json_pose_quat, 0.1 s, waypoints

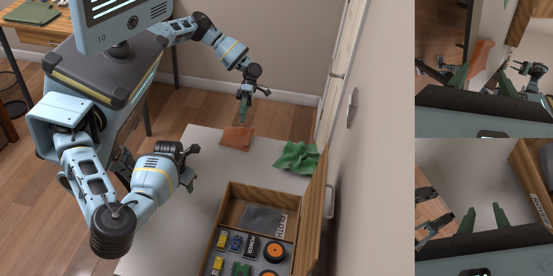R 321 -130 116, 8 24 -97, 94 -34 0, 40. L 412 341 57, 1 -89 -46, 0 -46 89, 64. Base. Camera 642 -878 1096, -22 69 -69, 96 29 -2
{"right": {"position": [0.321, -0.130, 0.116], "rotation": [0.076, -0.811, -0.571, -0.105], "gripper": 0.040}, "left": {"position": [0.412, 0.341, 0.057], "rotation": [0.522, 0.853, 0.002, 0.004], "gripper": 0.064}, "base": [0.000, 0.000, 0.000]}

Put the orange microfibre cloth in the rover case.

{"right": {"rotation": [0.073, -0.810, -0.572, -0.107]}, "left": {"position": [0.412, 0.349, 0.041], "rotation": [0.578, 0.816, 0.001, 0.005]}}
